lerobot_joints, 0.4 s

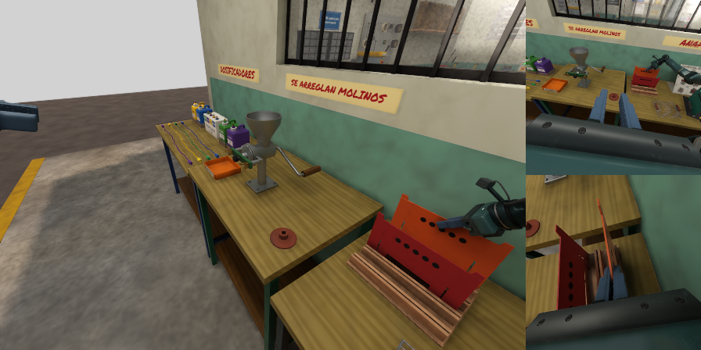R joints 37 51 1 49 -105 78 -63, 554 -567 186, 57 33 -75, 50 -87 0, 3. L joints 84 94 -50 116 -42 55 -37, 402 281 561, 56 -76 -32, -82 -55 -13, 22. Torso joints 485. Base. Camera 120 -6 636, 85 -4 -52, -5 -100 0
{"right_j1.pos": 37.4, "right_j2.pos": 50.9, "right_j3.pos": 0.6, "right_j4.pos": 49.0, "right_j5.pos": -105.4, "right_j6.pos": 77.6, "right_j7.pos": -62.5, "right_grip.pos": 3, "left_j1.pos": 83.5, "left_j2.pos": 93.9, "left_j3.pos": -49.7, "left_j4.pos": 115.9, "left_j5.pos": -41.5, "left_j6.pos": 55.2, "left_j7.pos": -36.8, "left_grip.pos": 20, "t1.pos": 485.4, "forward.pos": 0.0, "left.pos": 0.0, "turn_left.pos": 0.0}

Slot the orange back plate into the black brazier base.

{"right_j1.pos": 46.0, "right_j2.pos": 56.3, "right_j3.pos": -2.5, "right_j4.pos": 55.4, "right_j5.pos": -104.4, "right_j6.pos": 86.3, "right_j7.pos": -53.2, "right_grip.pos": 0, "left_j1.pos": 83.5, "left_j2.pos": 94.3, "left_j3.pos": -49.8, "left_j4.pos": 115.9, "left_j5.pos": -41.1, "left_j6.pos": 55.1, "left_j7.pos": -37.3, "left_grip.pos": 20, "t1.pos": 485.7, "forward.pos": 0.1, "left.pos": 0.1, "turn_left.pos": 0.0}
